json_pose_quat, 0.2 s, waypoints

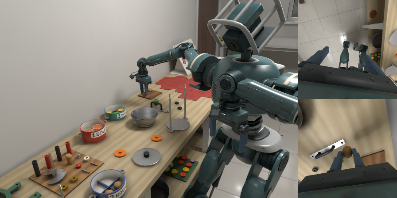R 92 -714 901, 0 -1 -100, 17 -99 1, 31. L 314 161 1061, 0 0 -100, 0 -100 0, 110. Base. Camera 888 603 1526, -49 -77 -40, -83 55 -5
{"right": {"position": [0.092, -0.714, 0.901], "rotation": [0.003, 0.997, 0.083, -0.003], "gripper": 0.031}, "left": {"position": [0.314, 0.161, 1.061], "rotation": [0.000, -1.000, -0.001, 0.000], "gripper": 0.110}, "base": [0.000, 0.000, 0.000]}

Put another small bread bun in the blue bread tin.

{"right": {"position": [0.135, -0.670, 0.908], "rotation": [-0.001, 0.997, 0.083, 0.000], "gripper": 0.030}}
